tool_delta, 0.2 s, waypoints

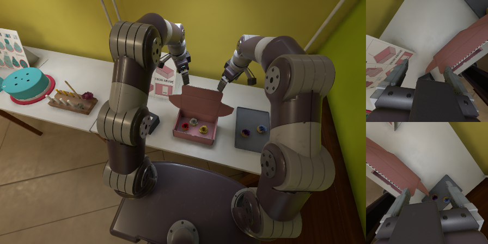R 212 528 522, -3 97 22, 76 -12 64, 93. L -2 528 579, 13 98 17, 33 12 -93, 93. Base. Camera 857, 0 86 50, 100 0 0

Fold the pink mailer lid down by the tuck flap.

R492486504501499500501 L492514504500500499501 B501500501
